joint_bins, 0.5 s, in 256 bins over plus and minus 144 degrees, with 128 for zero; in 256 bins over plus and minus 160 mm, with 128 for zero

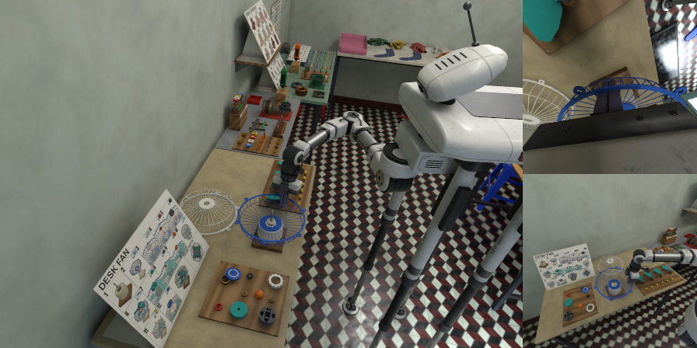R joints 81 93 -91 129 -86 76 -15, 618 -64 102, 9 18 -98, -89 45 0, 1. Torso joints 648. Base. Camera 732 970 1044, -1 -79 -61, -100 -2 5

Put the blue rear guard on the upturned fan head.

128 128 128 128 128 128 128 0 128 128 128 128
